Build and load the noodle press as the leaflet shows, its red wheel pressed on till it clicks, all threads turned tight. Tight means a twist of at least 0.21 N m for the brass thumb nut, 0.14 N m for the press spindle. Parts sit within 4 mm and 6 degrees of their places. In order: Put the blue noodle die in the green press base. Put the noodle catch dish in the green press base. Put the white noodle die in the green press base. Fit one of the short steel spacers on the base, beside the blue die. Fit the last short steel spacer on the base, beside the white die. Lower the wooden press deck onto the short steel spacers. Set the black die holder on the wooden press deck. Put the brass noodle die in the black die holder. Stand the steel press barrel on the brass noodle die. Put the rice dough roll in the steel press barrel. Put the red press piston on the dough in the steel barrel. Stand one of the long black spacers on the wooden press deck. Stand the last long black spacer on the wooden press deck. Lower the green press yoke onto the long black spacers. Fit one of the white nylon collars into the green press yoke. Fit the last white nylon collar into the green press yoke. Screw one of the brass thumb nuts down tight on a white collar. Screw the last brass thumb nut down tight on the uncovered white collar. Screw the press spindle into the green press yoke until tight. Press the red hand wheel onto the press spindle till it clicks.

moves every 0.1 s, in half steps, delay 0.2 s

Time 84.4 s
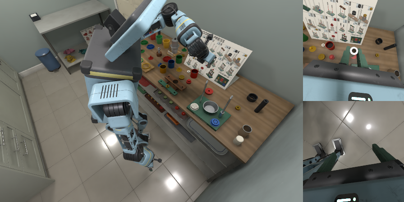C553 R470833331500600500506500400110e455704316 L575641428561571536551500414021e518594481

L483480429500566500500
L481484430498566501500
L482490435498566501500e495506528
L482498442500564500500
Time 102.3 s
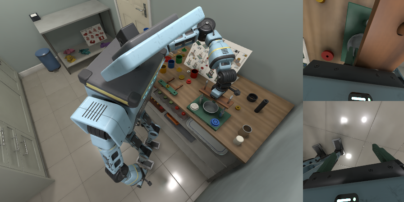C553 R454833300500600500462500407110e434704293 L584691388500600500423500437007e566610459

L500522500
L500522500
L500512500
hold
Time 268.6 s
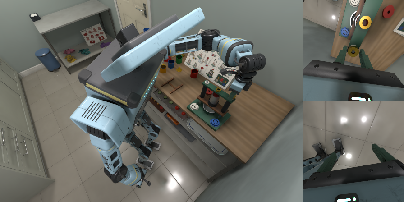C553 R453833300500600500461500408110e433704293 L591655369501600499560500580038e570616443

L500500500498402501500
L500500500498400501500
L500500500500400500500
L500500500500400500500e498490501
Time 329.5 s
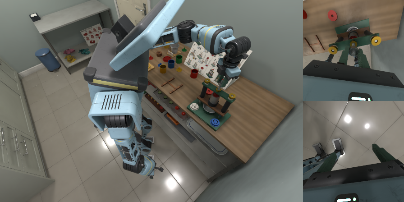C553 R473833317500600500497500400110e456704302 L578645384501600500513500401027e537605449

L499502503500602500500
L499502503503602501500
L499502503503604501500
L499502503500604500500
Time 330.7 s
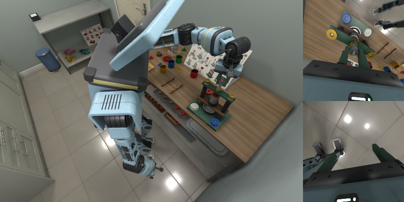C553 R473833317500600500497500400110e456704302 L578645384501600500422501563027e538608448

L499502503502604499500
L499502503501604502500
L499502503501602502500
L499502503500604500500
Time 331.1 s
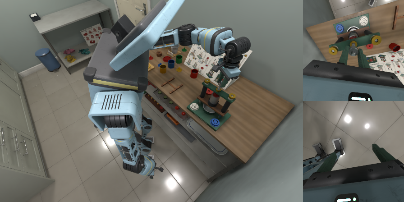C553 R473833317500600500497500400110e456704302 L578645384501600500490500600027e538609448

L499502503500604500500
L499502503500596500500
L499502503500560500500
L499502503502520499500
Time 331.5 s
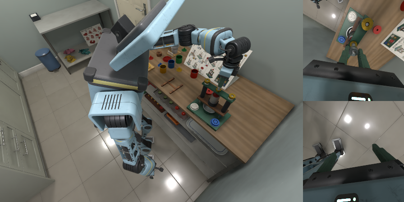C553 R473833317500600500497500400110e456704302 L578645384501600500563500577027e538610448

hold
hold
L499502503500454500510
L499502503500408500507
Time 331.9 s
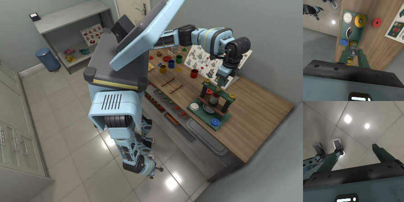C553 R473833317500600500497500400110e456704302 L578645384501600500576499565027e538610448

L500500500502392499500
L501498497502392499500
L499500498500392500500
L500500500498392501500
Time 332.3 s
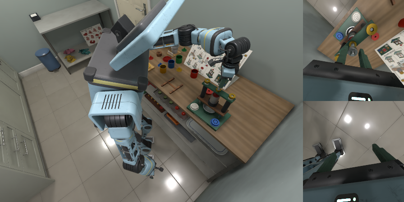C553 R473833317500600500497500400110e456704302 L578646385501600501521499598034e538610448

L501500502500392500500
L500500500500392500500
L499500498499392498500
L500500500500390500500
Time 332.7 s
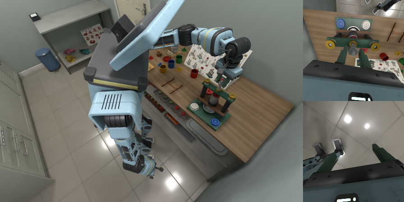C553 R473833317500600500497500400110e456704302 L578646385501600500442500581034e538609448

L501500502500392500500
L500502500500392500500
L500500500500392500500e498490501
L500500500500392500500
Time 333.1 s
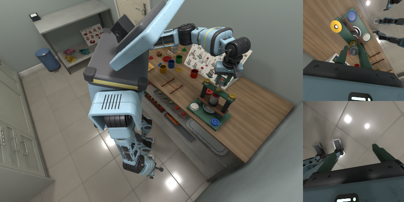C553 R473833317500600500497500400110e456704302 L578646384501600500401501512034e538609448

L500500500502392499500
L500500500500392500500
L500500500499392498500
L500500500500390500500
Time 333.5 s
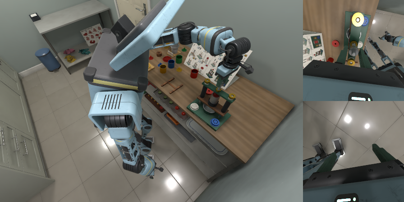C553 R473833317500600500497500400110e456704302 L578646384501600501424501436034e538607448

L500500500500390500500
L500500500500392500500
L500500500500392500500
L500500500500392500500
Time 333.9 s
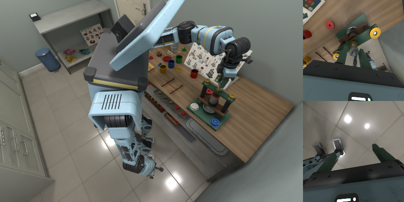C553 R473833317500600500497500400110e456704302 L578646384501600500496500400034e538606449

L500500500502392499500
L500500500500392500500
L500500500500392500500
L500500500500392500500
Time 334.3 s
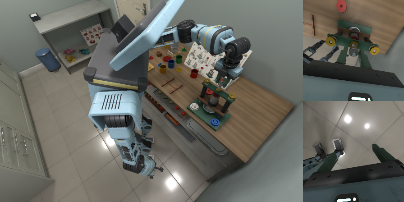C553 R473833317500600500497500400110e456704302 L578646384501600500571499430034e537605449

L500500500500392500500
L500500500500398500500
L500500500500436500500
hold
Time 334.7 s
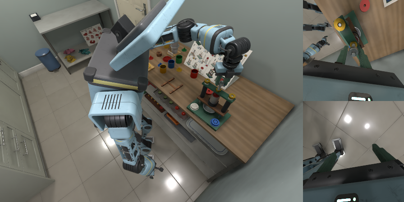C553 R473833317500600500497500400110e456704302 L578646384501600500600499504034e537603449

hold
hold
L500500500500500500493
hold
L500500500500500500493
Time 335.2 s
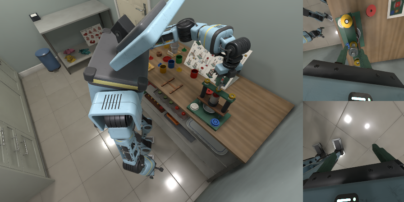C553 R473833317500600500497500400110e456704302 L578646384501600500598499522034e537603449

hold
L500500500500500500493
hold
L500500500500526500500
L500500500500568500500
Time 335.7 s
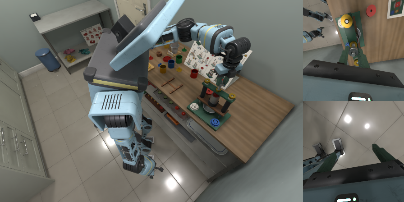C553 R473833317500600500497500400110e456704302 L578646384501600500598499522027e537603449

L500500500500598500500
L500500500500608500500
L500500500500608500500
L498500501500608500500
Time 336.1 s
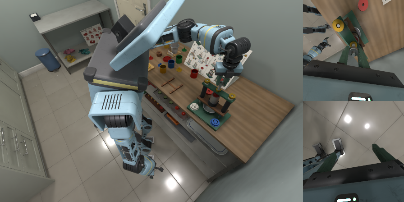C553 R473833317500600500497500400110e456704302 L578646384501600500597499478027e537604449

L498500501500608500500
L498500501501610502500
L498500501501610502500
L498500501500608500500
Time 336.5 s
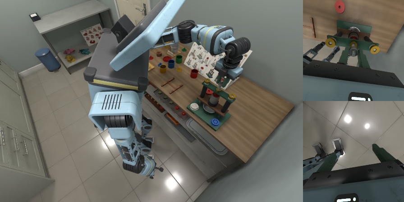C553 R473833317500600500497500400110e456704302 L579646384501600500550499413027e537605449

L498500501501608502500
L497500502501608502500
L497500502500608500500
L498500504500610500500
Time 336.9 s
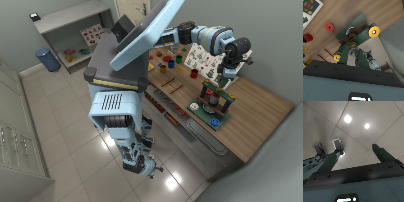C553 R473833317500600500497500400110e456704302 L579646384501600500470500405027e538607448

L498500504501610502500
L499500503501608502500
L499500503500608500500
L499500503500608500500
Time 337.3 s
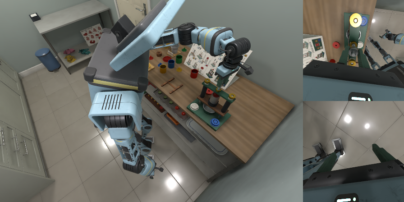C553 R473833317500600500497500400110e456704302 L578646384501600500409501458027e538608448

L499500503501608502500
L501500504500608500500
L501500504500608500500
L501500504502608499500
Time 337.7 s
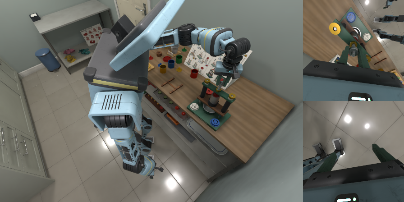C553 R473833317500600500497500400110e456704302 L578646384501600500408501538027e538609448

L501500504502608499500
L502500503502608499500
L501500502502608499500
L501500502502608499500
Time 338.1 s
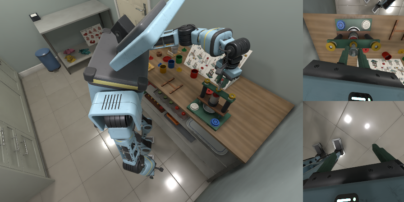C553 R473833317500600500497500400110e456704302 L578646384501600500465501594027e538610448

L501500502500610500500
L501500502500608500500
L501500502502584499500
L501500502502540499500
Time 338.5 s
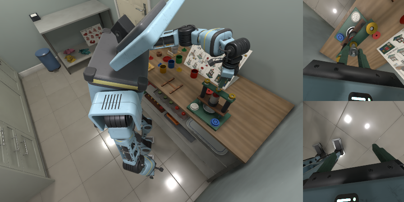C553 R473833317500600500497500400110e456704302 L578646384501600500546500589027e538610448

L501500502500510500500
hold
hold
L501500502502454499510
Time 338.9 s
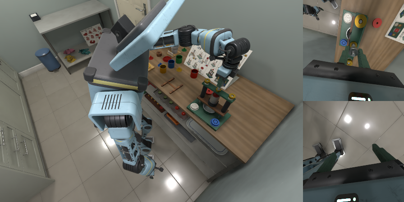C553 R473833317500600500497500400110e456704302 L578646384501600500576500565027e538611448

L501500502502408499507
L499500498500392500500
L499500498500392500500
L499500498500392500500
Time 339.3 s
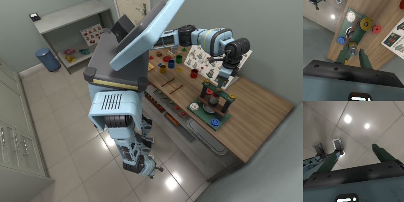C553 R473833317500600500497500400110e456704302 L578646385501600501549499587034e538610448

L500500500499392498500
L500500500499392498500
L500500500500390500500
L500500500500392500500
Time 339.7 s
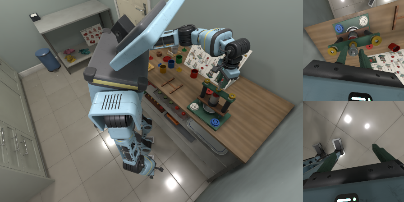C553 R473833317500600500497500400110e456704302 L578647384501600500470500595034e538610448

L500500500500392500500
L500500500500392500500e497490502
L500500500500392500500
L500498500499392498500
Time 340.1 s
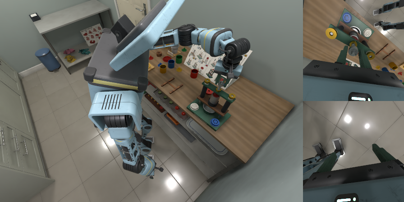C553 R473833317500600500497500400110e456704302 L578646384501600500409501542034e538609448

L500500500499392498500
L500500500500392500500
L500500500500392500500
L500500500500392500500
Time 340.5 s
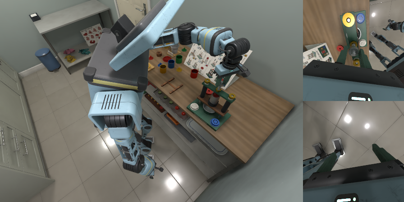C553 R473833317500600500497500400110e456704302 L578646384501600500408501462034e538608449

L500500500500392500500
L500500500500390500500
L500500500500390500500
L500500500500392500500
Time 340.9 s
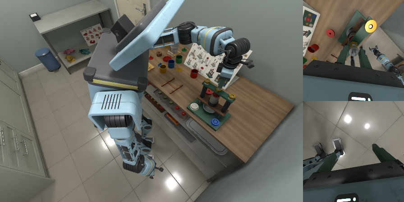C553 R473833317500600500497500400110e456704302 L578646384501600500465500406034e538607449

L500500500500392500500
L500500500500392500500
L500500500502390499500
L500500500502390499500
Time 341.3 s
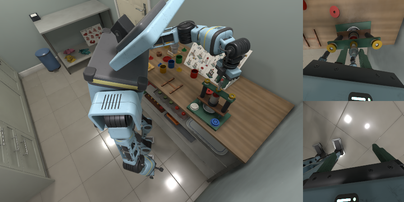C553 R473833317500600500497500400110e456704302 L578646384501600500546500411034e537606449

L500500500500392500500
L500500500500392500500
L500500500500400500500
L500500500499438498500
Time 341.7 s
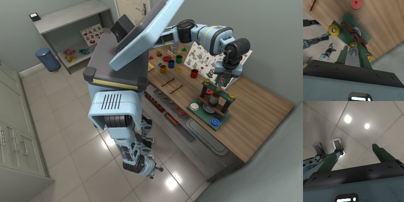C553 R473833317500600500497500400110e456704302 L578647384501600501597499474034e537604449

L500500500500478500500
hold
L500500500
L500500500500500500493
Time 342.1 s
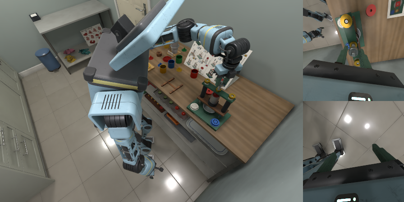C553 R473833317500600500497500400110e456704302 L578646384501600500597499522034e537603449

hold
L500500500500500500493
hold
L500500500500508500493
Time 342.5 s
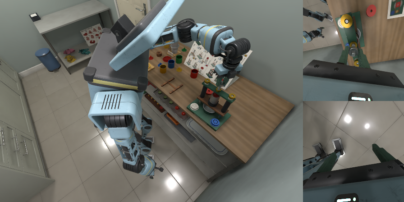C553 R473833317500600500497500400110e456704302 L578646384501600500597499522028e537603448

L500500500500546500504
L500500500500588500500
L500500500500606500500
L500500500500608500500
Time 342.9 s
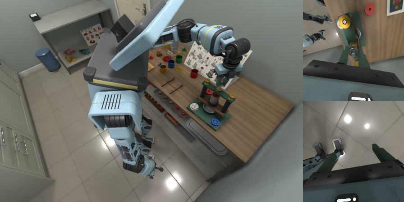C553 R473833317500600500497500400110e456704302 L578646384501600501600499507027e537604448

L498500501500608500500
L498500501500608500500
L498500501501608502500
L498500501501608502500
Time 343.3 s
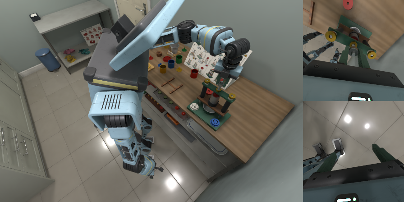C553 R473833317500600500497500400110e456704302 L578647384501600500574499432027e537605449

L498500501501610502500
L498500501501608502500
L498500501501608502500
L498500501501610502500
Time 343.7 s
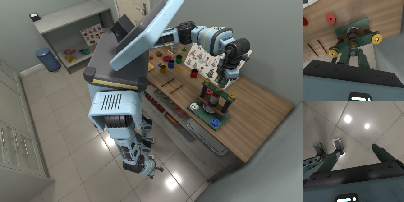C553 R473833317500600500497500400110e456704302 L579647384501600500500500400027e538607449

L499500503501610502500
L499500503501608502500
L499500503501608502500
L499500503501608502500
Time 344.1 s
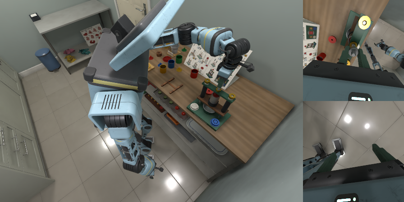C553 R473833317500600500497500400110e456704302 L579647384501600500426501432027e538608449

L499500503500608500500
L499500503500608500500
L499500503501610502500
L499500503502610499500
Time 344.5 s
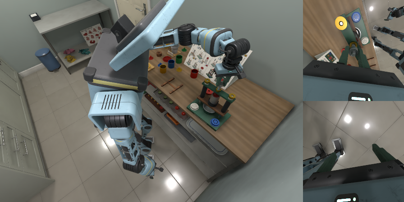C553 R473833317500600500497500400110e456704302 L578647384501600500400501508027e538609449

L499500503502608499500
L499500503501608502500
L499500503501608502500
L501500502502608499500
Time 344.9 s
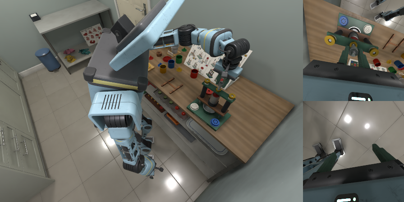C553 R473833317500600500497500400110e456704302 L578647384501600500439501579027e538610449

L501500502500608500500
L501500502501608502500
L501500502502608499500
L501500502500602500500
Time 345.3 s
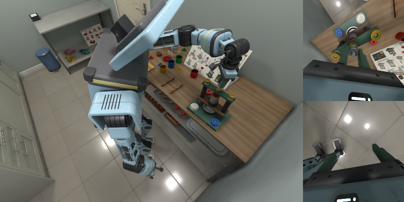C553 R473833317500600500497500400110e456704302 L578647384501600500517500599027e538611448

L501500502500564500500
L501500502502522499500
hold
hold
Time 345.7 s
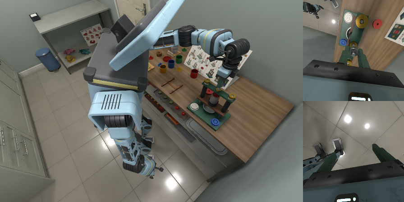C553 R473833317500600500497500400110e456704302 L578647384501600500575500566027e538611448

L501500502500454500510
L501500502500408500507
L500500500502392499500
L499500498502392499500
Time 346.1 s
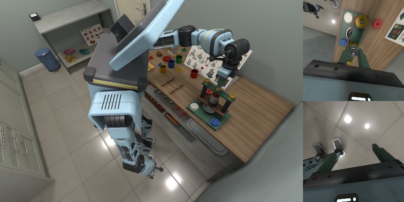C553 R473833317500600500497500400110e456704302 L578647384501600500566500575031e538611448

L499500498500392500500
L500500500500390500500
L500498500500390500500
L500498500500392500500
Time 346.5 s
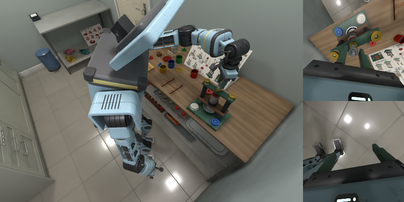C553 R473833317500600500497500400110e456704302 L578647384501600500491500600034e538610448

L500500500499392498500
L500502500499392498500
L500500500500392500500
L500500500500392500500
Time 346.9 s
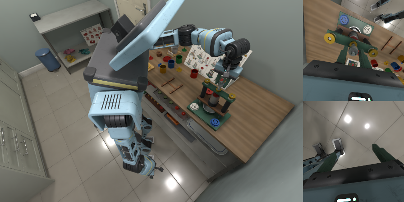C553 R473833317500600500497500400110e456704302 L578647384501600500420501560034e538610448

L500500500500392500500
L500500500500392500500e498488501
L500500500500392500500
L500500500500392500500
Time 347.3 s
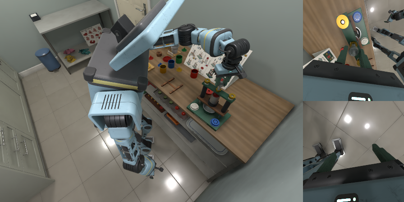C553 R473833317500600500497500400110e456704302 L578647384501600500402501481034e538609449

L500498500500390500500
L500500500500390500500
L500500500500392500500
L500500500500392500500
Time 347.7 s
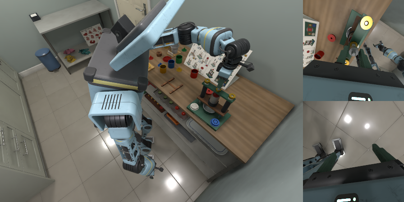C553 R473833317500600500497500400110e456704302 L578647384501600500447500415034e538607449

L500500500502392499500
L500500500502392499500
L500500500500392500500
L500500500500392500500
